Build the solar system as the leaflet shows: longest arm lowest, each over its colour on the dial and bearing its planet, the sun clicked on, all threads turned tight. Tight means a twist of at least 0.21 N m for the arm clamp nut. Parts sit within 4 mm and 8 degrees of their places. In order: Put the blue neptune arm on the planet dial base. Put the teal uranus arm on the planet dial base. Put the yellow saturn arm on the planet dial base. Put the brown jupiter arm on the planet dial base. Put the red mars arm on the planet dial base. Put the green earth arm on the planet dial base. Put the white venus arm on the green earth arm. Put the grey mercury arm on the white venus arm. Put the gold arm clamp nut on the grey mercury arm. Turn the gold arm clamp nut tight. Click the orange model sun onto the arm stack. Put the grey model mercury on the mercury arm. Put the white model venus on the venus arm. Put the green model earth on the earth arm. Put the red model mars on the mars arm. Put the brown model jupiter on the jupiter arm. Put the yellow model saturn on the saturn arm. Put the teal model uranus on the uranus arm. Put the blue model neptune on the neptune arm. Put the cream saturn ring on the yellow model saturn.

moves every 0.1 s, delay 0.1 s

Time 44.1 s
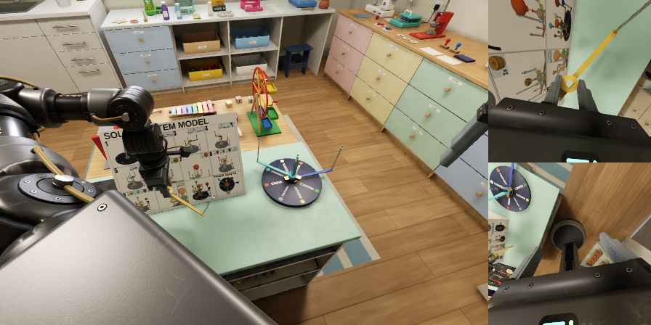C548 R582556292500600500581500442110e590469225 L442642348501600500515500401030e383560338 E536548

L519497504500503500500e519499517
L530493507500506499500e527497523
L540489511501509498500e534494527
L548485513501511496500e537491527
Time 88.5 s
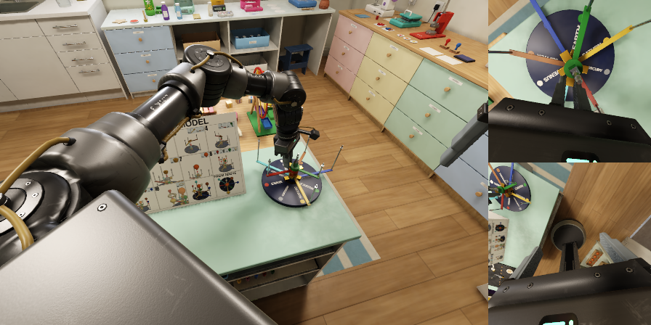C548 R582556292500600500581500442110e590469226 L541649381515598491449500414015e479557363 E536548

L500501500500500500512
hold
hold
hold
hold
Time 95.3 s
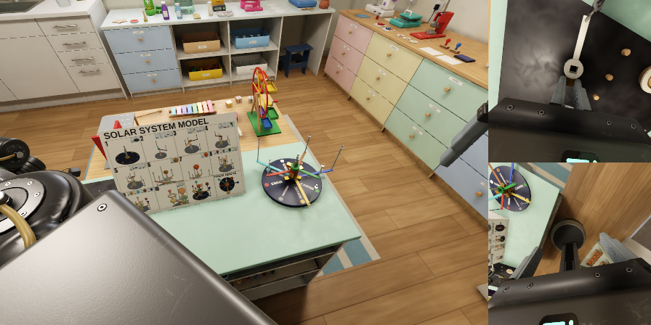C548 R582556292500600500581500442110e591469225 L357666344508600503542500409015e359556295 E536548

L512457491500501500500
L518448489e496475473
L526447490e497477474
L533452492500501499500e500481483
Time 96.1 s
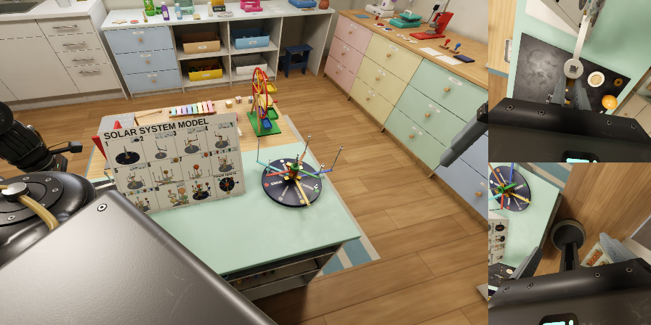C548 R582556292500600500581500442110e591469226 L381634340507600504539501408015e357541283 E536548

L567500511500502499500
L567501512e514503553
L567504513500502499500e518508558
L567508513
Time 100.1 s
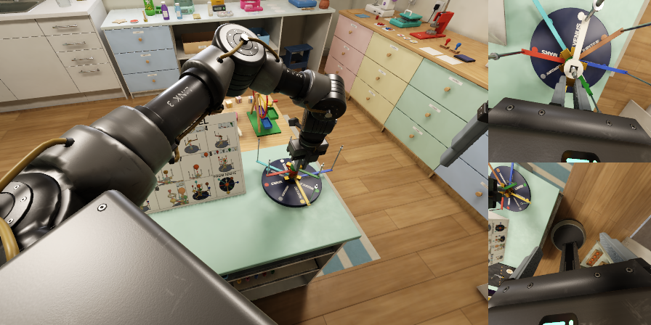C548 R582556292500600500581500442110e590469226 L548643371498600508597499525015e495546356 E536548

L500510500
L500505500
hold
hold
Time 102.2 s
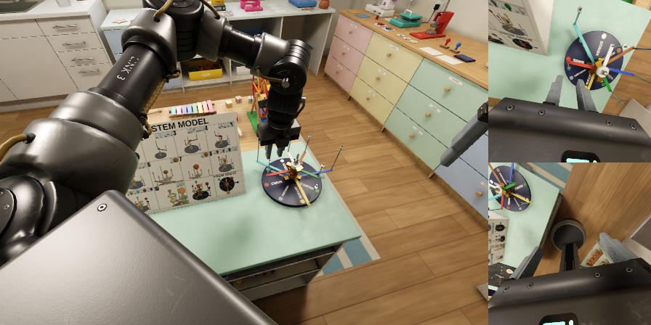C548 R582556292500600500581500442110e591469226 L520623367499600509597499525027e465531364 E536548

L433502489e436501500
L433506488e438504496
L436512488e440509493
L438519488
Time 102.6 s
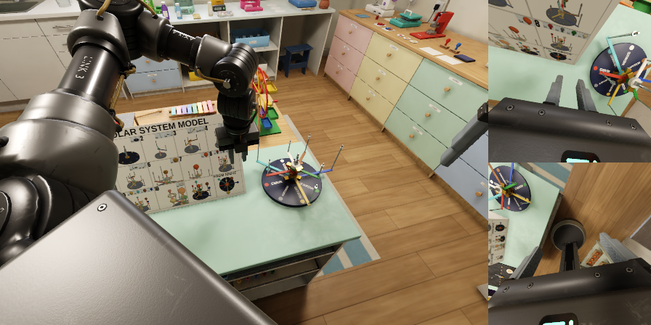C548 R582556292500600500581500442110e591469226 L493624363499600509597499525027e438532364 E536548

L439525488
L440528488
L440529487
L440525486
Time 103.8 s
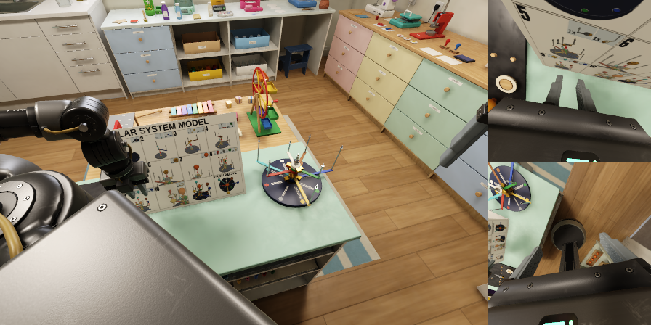C548 R582556292500600500581500442110e591469226 L415644344499600508597499525027e366555313 E536548

L437506478e482482437
L438509477e487490439
L438512476e492497445
L439515475e496500452
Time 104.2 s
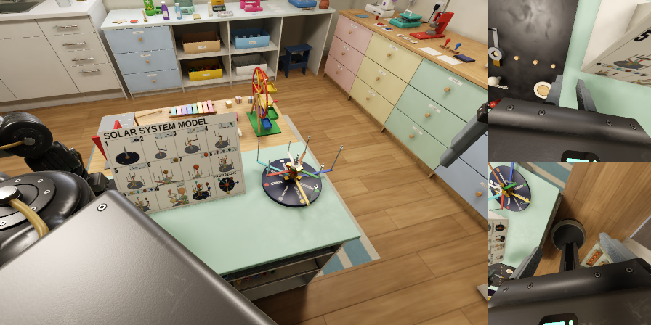C548 R582556292500600500581500442110e591469226 L389646335498600508597500525027e357548287 E536548

Re498500499 L440515475e498501458
L442515475e500503466
Re500497501 L445516475e501504473
L454516479e501507482
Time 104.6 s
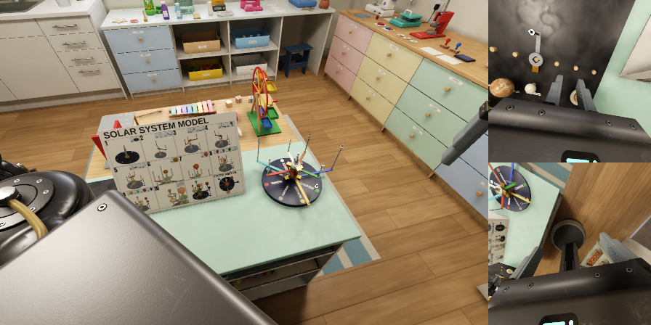C548 R582555292500600500581500442110e590469225 L364652325498600508597500525027e356548269 E536548

Re501498501 L465515484
L478513490
L490508496
L497506499
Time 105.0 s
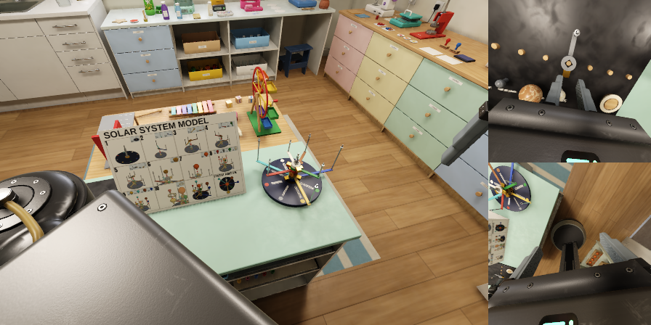C548 R582556292500600500581500442110e590469226 L349658318499600508597499525027e357551264 E536548

L499502500500500501500
L500500499
hold
hold
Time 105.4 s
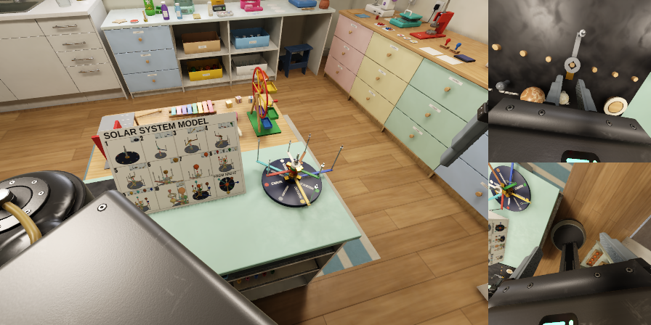C548 R582556292500600500581500442110e590469226 L348660318498600508597500525027e357551265 E536548

L500504500
L500509500
L500514501
L500517501
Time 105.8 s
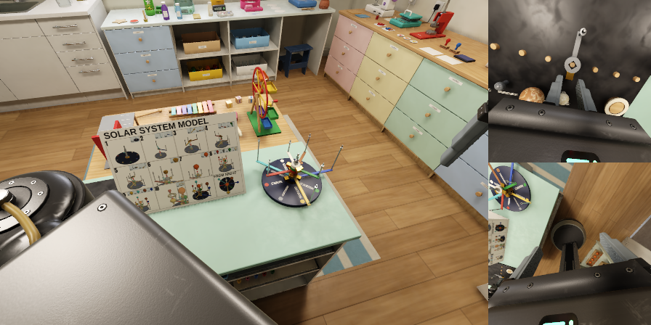C548 R582556292500600500581500442110e590469226 L348662317498600508597500525027e356553265 E536548

L500515500e500514502
L500510500
L500504499
hold
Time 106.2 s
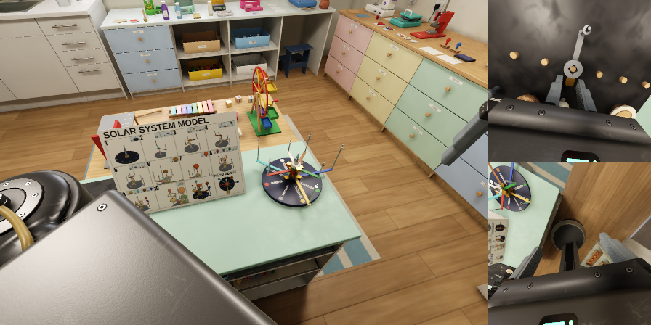C548 R582555292500600500581500442110e590469225 L348667318498600508597500525027e357557266 E536548

hold
L500500500500500500480
hold
hold
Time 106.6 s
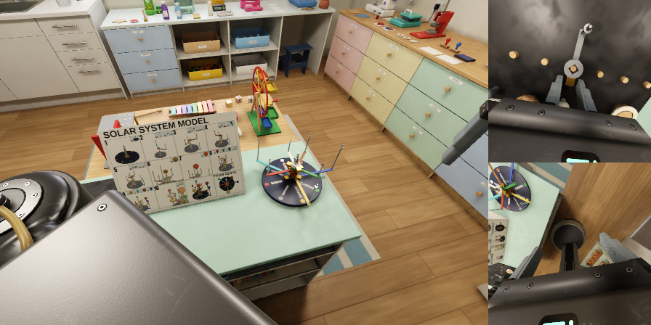C548 R582555292500600500581500442110e590469225 L347667317498600508597500525027e357557266 E536548

hold
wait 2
L500497500
L501492500
L502486501500499500500
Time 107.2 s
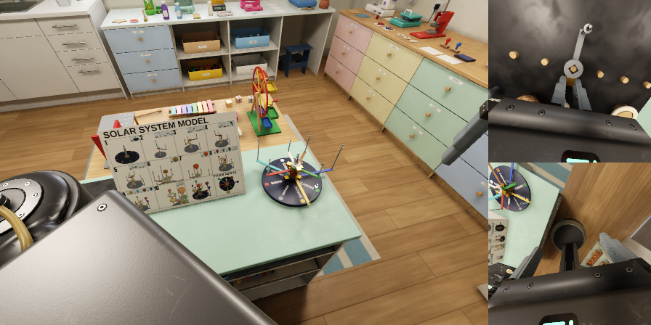C548 R582555292500600500581500442110e590469225 L347667317498600508597500525015e357557266 E536548

L505481502500498500500
L514477504500492500500
L525474507500486500500
L539474511500479500500e500493504
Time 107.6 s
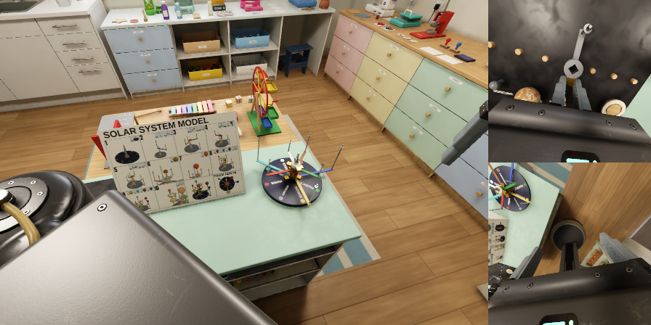C548 R582555292500600500581500442110e590469225 L350660318497600508595500530015e357552265 E536548

Re502497502 L549476515499473499500e499497514
L556477518499469499500
L559478518498467499500
L561478517498467498500
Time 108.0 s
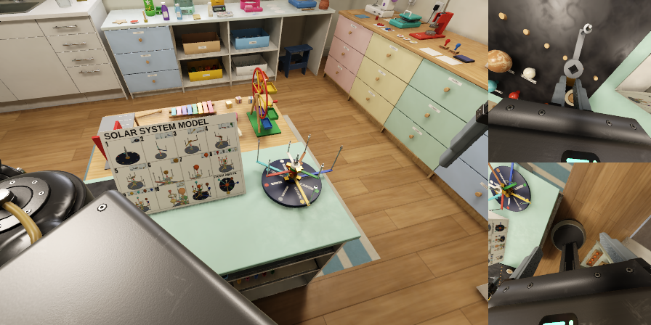C548 R582557292500600500581500442110e590469226 L369650324495600506579500562015e356550270 E536548

L561478517499468498500e506487555
L562481517499469498500e512482565
L563485517498473497500e517485568
L565491517498479497500e520497567
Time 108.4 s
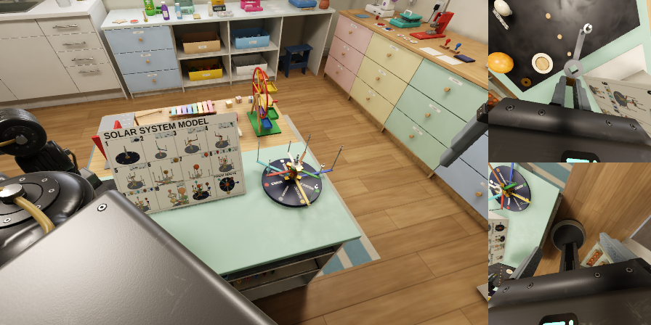C548 R582556292500600500581500442110e590469226 L394641331495600503543500590015e359545292 E536548

L565496517499486497500e524514564
L565499517499492498500e530526565
L563499517500496498500
L555498515500498499500
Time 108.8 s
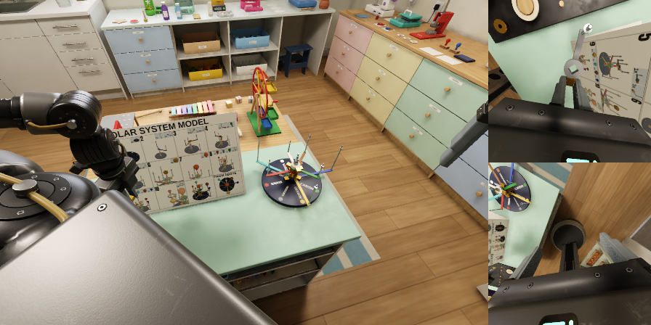C548 R582556292500600500581500442110e590469226 L421639338499600500523500597015e369549320 E536548

L547498512500497499500
L543498510500496499500
Re500500499 L549494512500492500500e545501543
Re500500499 L555490515500488500500e556489547
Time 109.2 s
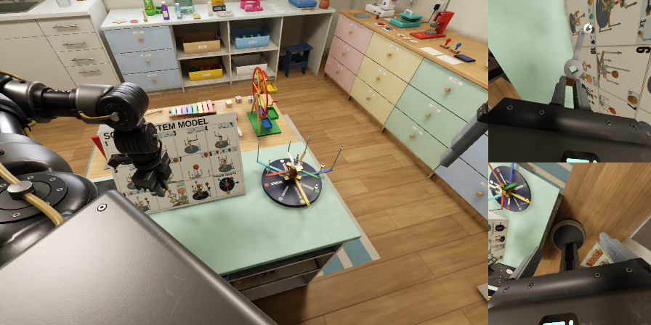C548 R582556292500600500581500442110e590469226 L441638344500600500518500598015e384556339 E536548

Re499500500 L561483519500484501500e564475546
L562478518500482502500e567466540
L560477517500481502500e565458530
L559477518500480501500e567453520
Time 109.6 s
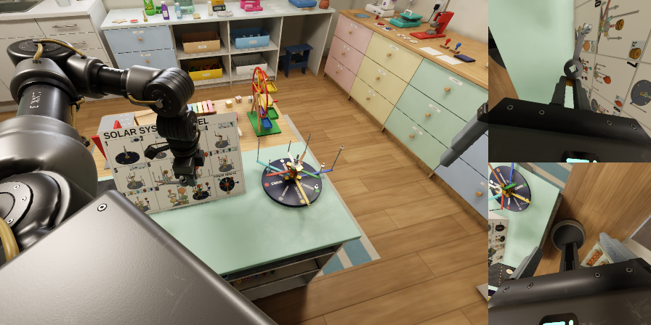C548 R582556292500600500581500442110e590469225 L465632350499600500498500600015e409548357 E536548

L557481520500480501500e564463513
L559486521500479501500e563475509
L561493522500479502500e567480505
L562499523499479502500e566489502
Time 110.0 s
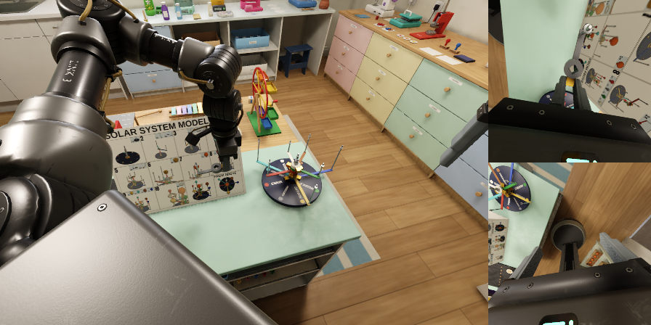C548 R582556292500600500581500442110e590469226 L490624359497600499469500595015e436533364 E536548

L562501524499480501500e562501500
L562502524500479501500e562507497
L561502525500479501500e565508492
L561502525500479501500
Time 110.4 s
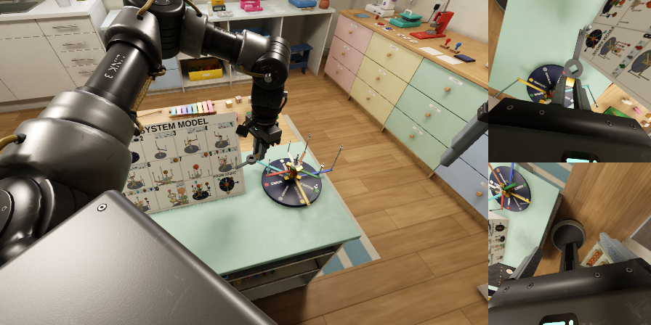C548 R582556292500600500581500442110e590469226 L515624369494600496442500581015e463531364 E536548

L559503524500480500500
L556504524500481500500
L545506521500484500500
L534508516500488500500
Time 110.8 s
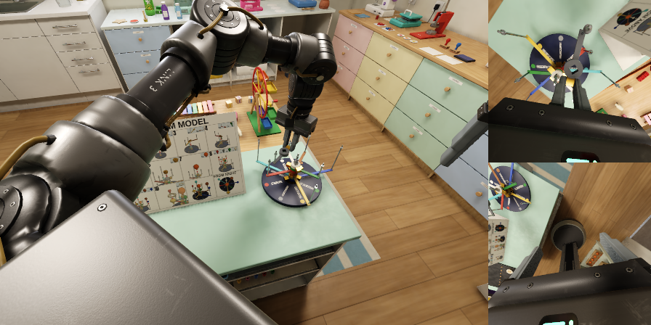C548 R582556292500600500581500442110e590469225 L540625379495600493421500561015e491536357 E536548

L520508510501493500500
L509506505501497500500
L501504502
hold
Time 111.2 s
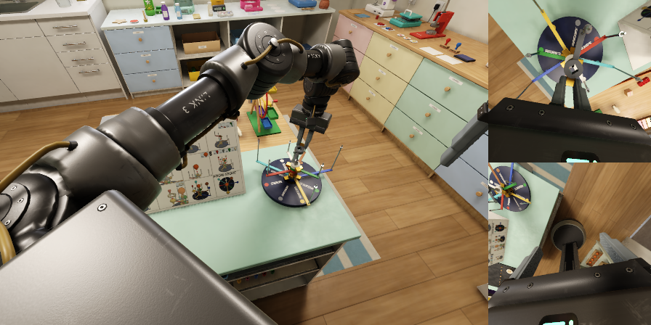C548 R582556292500600500581500442110e590469226 L550627384495600493414500551015e507544349 E536548

hold
hold
hold
L500502499
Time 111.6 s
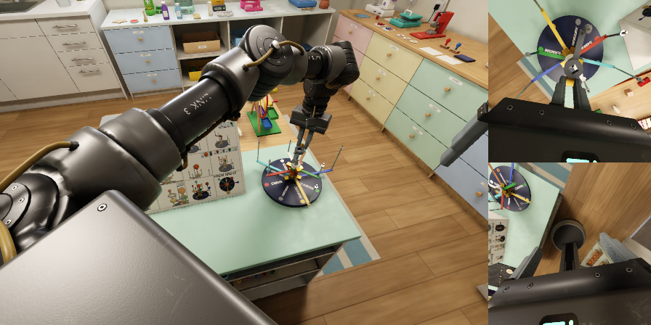C548 R582556292500600500581500442110e590469225 L550628384496600493414500551015e507544349 E536548

L500505499
L500511499
L500516500500499500500
L500521500
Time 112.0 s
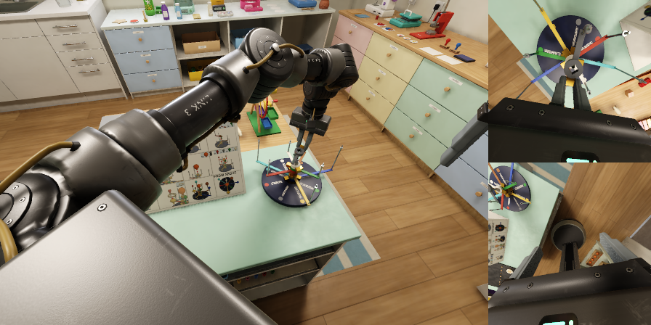C548 R582556292500600500581500442110e590469226 L550630384495600493414500551015e507546349 E536548

L500522500
L499520500
L499516500
L500512500
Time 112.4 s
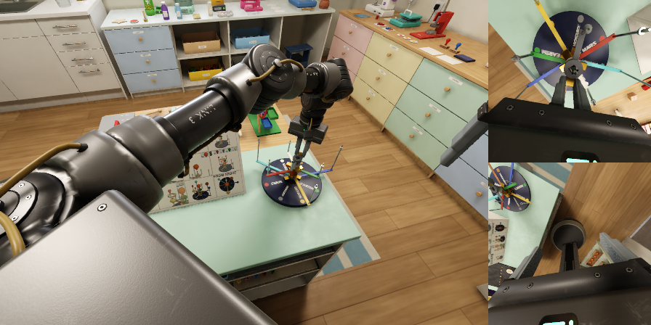C548 R582556292500600500581500442110e590469225 L550639384495600493414500550015e508552348 E536548

L500508500
L500505500
L500503500
hold
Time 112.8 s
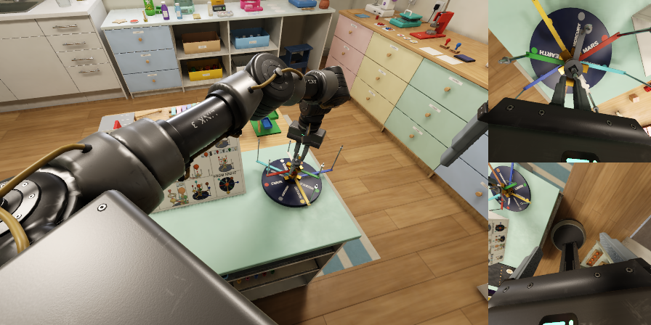C548 R582556292500600500581500442110e590469225 L550643384496600493414500550015e509555348 E536548

hold
L500501500500500500512
hold
hold
hold
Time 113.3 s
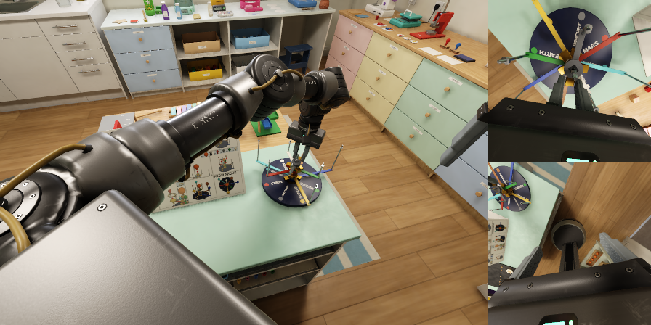C548 R582556292500600500581500442110e590469226 L550643384496600492414500550026e509556348 E536548

hold
hold
L500497499
L500493499
L500484500e496484504
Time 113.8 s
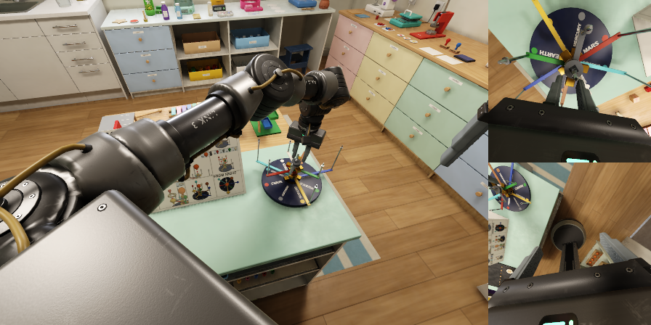C548 R582556292500600500581500442110e590469226 L550643383496600493414500550027e509555348 E536548

L499473500
L495464498
L487459494500501500500
L475463489500501500503
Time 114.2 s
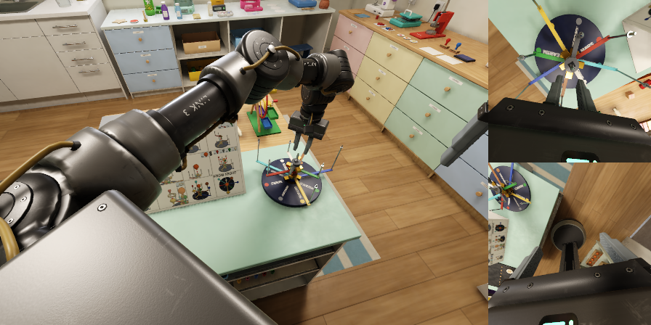C548 R582556292500600500581500442110e590469225 L549631383496600493414500550027e505547350 E536548

L462472484500501500500e443466525
L450482479500502500506e434471524
L443490475e431479520
L439494473500502500503e431487516
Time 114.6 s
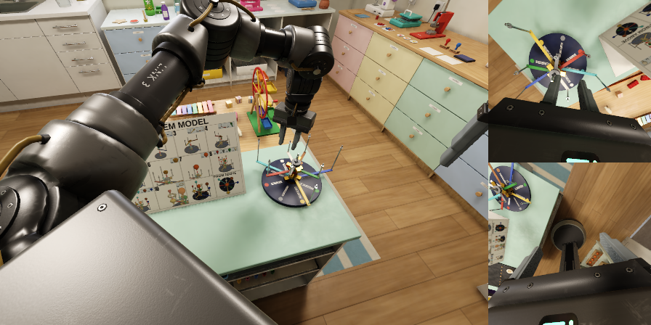C548 R582556292500600500581500442110e590469225 L532621376496600494415500553033e484533359 E536548

L438494473500502500500e432492511
L438496474500502500503e435494506
L438499475500502500500
L439504477500502500500
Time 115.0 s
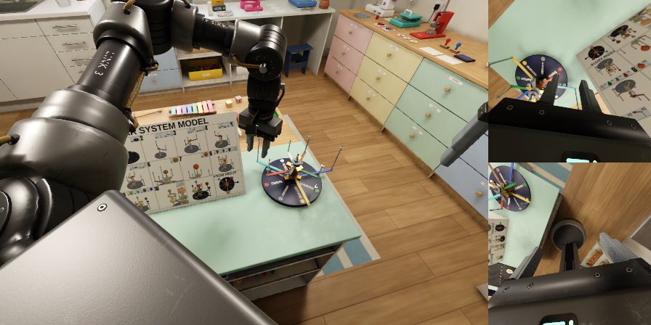C548 R582556292500600500581500442110e590469225 L507618365497600496416500555039e456529364 E536548

L440511478500502500500
L442520479
L444527480500501500500
L445532481500502500500e450522490
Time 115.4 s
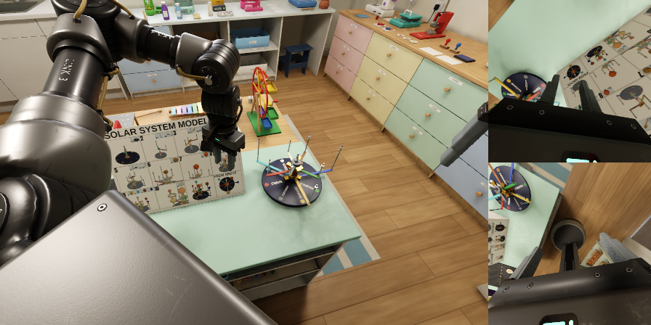C548 R582556292500600500581500442110e590469226 L483624356497600497418500557039e432533363 E536548

L445533482500502500500
L444531482500502499500
L443527483
L440522482500502500500
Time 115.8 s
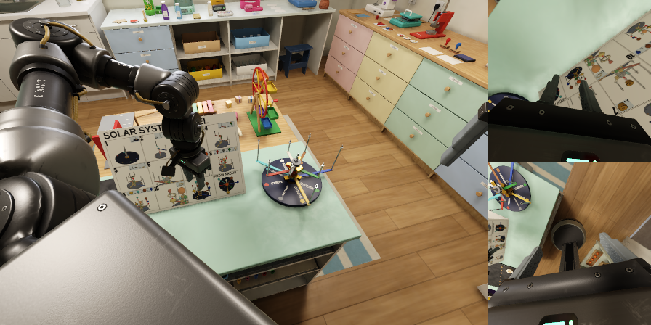C548 R582556292500600500581500442110e590469225 L460637349498600497419500559039e409543357 E536548

L439515482
L440510480500502500500
L440505478501502500500
L440503475501502500500e445514430
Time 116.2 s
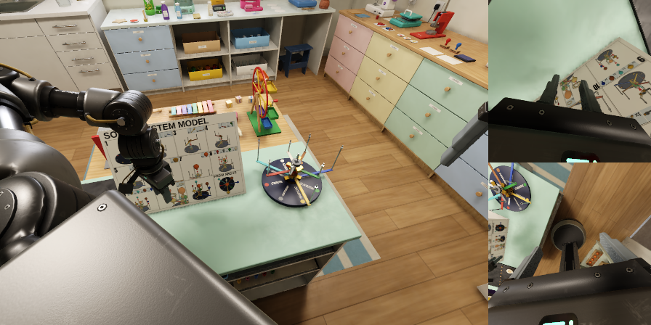C548 R582556292500600500581500442110e590469225 L435643341499600497421501561039e384553339 E536548

Re501498501 L441503471e454498428
L444506466501501500500e464481431
L449509462501502500500e473473435
L455512457501502500500e480476436
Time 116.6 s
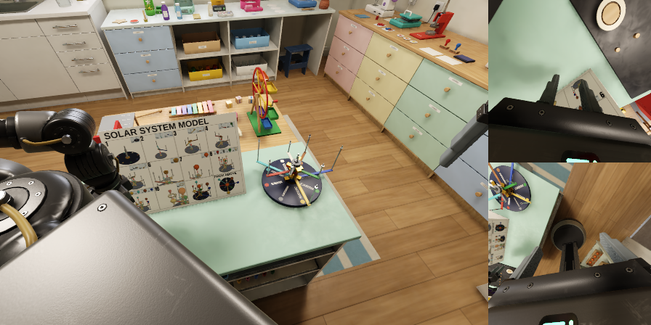C548 R582556292500600500581500442110e590469226 L412646328500600498422501563039e364554309 E536548

L461515452501502500500e484485432
L469518449e489498433
L476520448501502499500
L484519455
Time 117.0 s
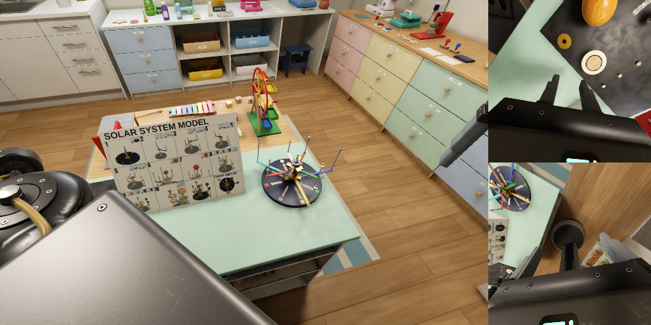C548 R582556292500600500581500442110e590469226 L396653309500600500424500565039e357548282 E536548

L490516465
L495514478
L498510489
L500506497
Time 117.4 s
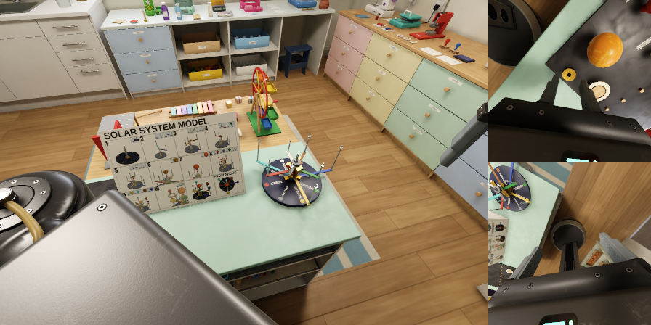C548 R582556292500600500581500442110e590469226 L392659296500600500425500566039e357551263 E536548

hold
hold
hold
L500503500500497500500
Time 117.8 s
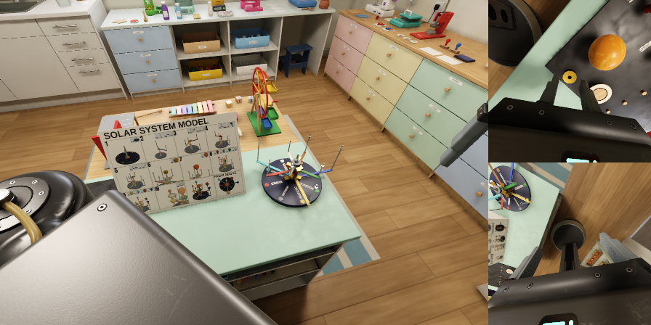C548 R582556292500600500581500442110e590469226 L392660295500600500425500566039e357552261 E536548

L500508500500493500500
L499514500500491500500e501514498
L499516500500491500500e501517496
L500514499500494500500
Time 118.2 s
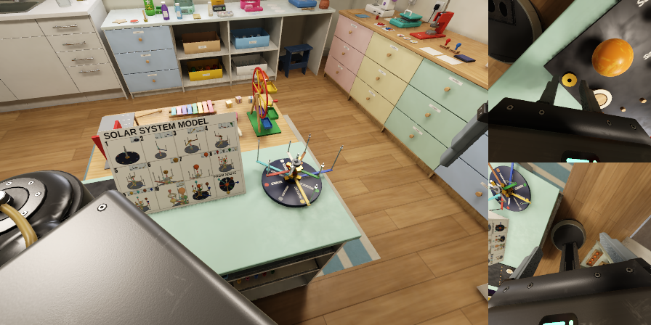C548 R582556292500600500581500442110e590469225 L392664295500600500419500558039e357555261 E536548

L501510499
hold
hold
hold
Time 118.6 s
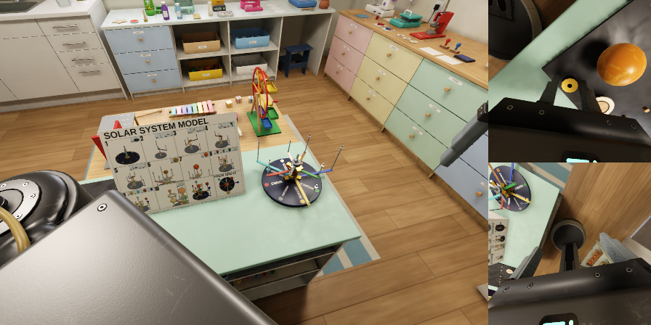C548 R582556292500600500581500442110e590469226 L392668295500600500417500555039e357560260 E536548

L500500500500500500478
hold
hold
hold
hold
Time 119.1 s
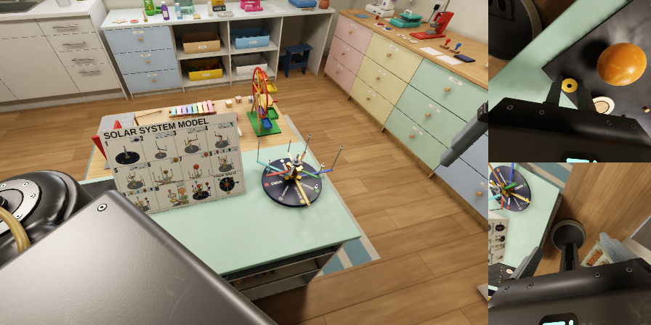C548 R582556292500600500581500442110e590469226 L392668295500600500417500555027e357560260 E536548

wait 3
L500496501
L500492503
L501485511500499500500
L503479521500498500500
L507473534500496500500
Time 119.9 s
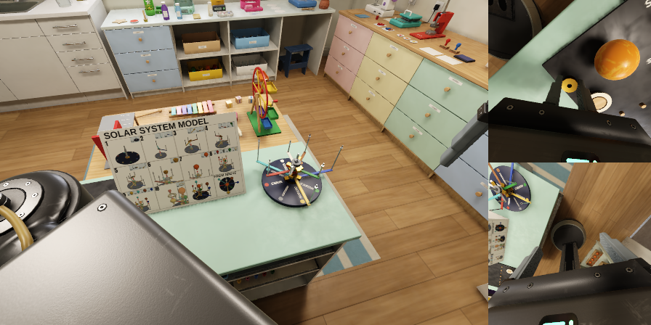C548 R582556292500600500581500442110e590469226 L392665297500600500416500555027e357557263 E536548

L511469546500495500500e500482550
L517467553500495500500e504485556
L522467554500494500500e508490559
L529469553500494501500e511494560
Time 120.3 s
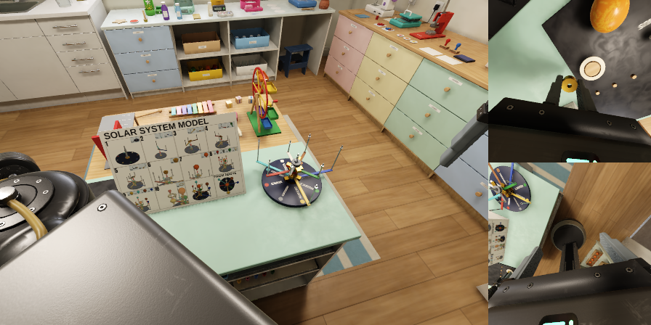C548 R582556292500600500581500442110e590469226 L397652314500600500413500550027e357549282 E536548

L535471551500494501500e516495563
L542478546500494500500e523495566
L550484543500493500500
L556492537500493500500
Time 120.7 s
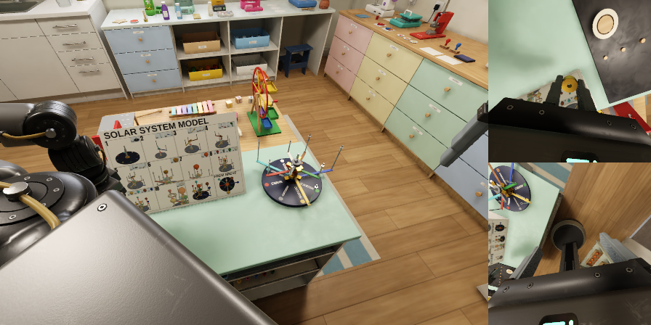C548 R582556292500600500581500442110e590469226 L410640335500600500409500542027e363546307 E536548

L560496533500493500500
L561498526
Re500501500 L561496521500498500500e549516555
L561492518500501500500e552504551
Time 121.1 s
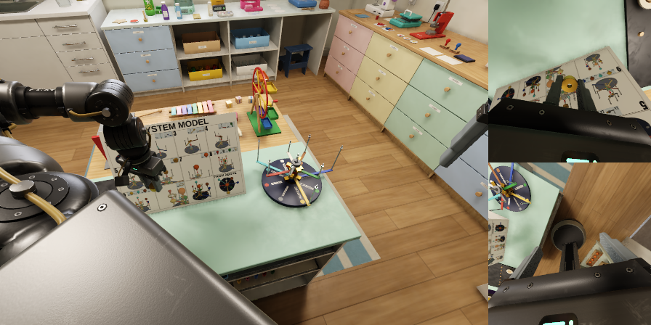C548 R582556292500600500581500442110e590469225 L434638349500600500406500534027e379554334 E536548

L561486518501503500500e555490546
Re501499501 L561481516501505500500e559478541
L563477515500507500500e563467535
L563477515500507500500e564459528
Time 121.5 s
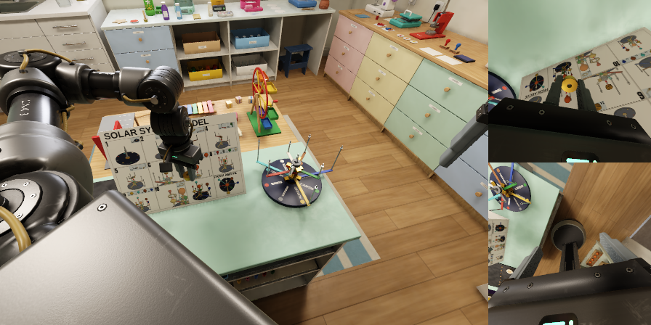C548 R582557292500600500581500442110e590469226 L460634356500600500407500537027e402552354 E536548

L563479515500507500500e566456521
L564485516500508499500e567463514
L565493516500508499500
L566497517500508499500
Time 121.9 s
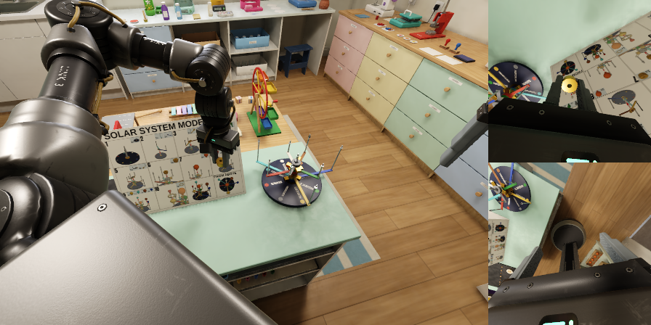C548 R582556292500600500581500442110e590469226 L486625363500600500412500547027e430535363 E536548

L568499516500508500500
L569500516501508500500
L569500516501508499500e569500494
L566501515501508499500e567500489
